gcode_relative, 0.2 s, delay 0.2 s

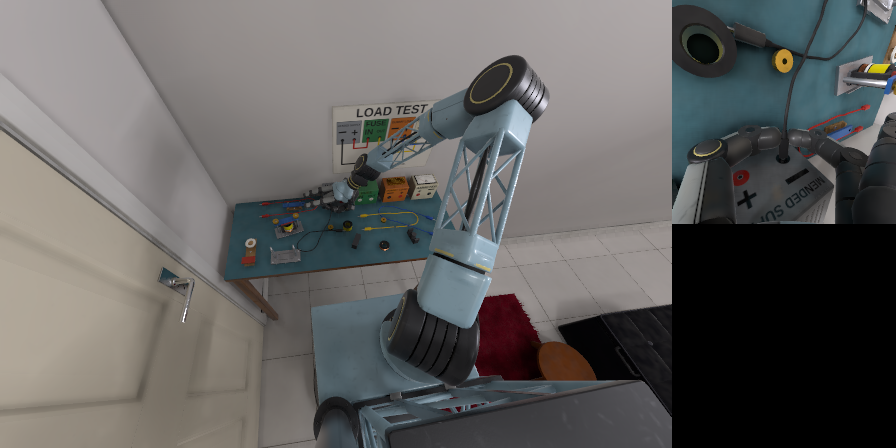R 657 125 828, 0 55 -84, 2 84 55, 5, tips 0 -15 157, 30 126 156, 0 13 159, -30 125 156. Camera 12 195 1667, 55 -8 -83, -15 -99 0

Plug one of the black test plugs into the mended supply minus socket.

G91 G1 X2.2 Y0.7 Z0.1 A0.0 B0.0 C0.0 S0.0
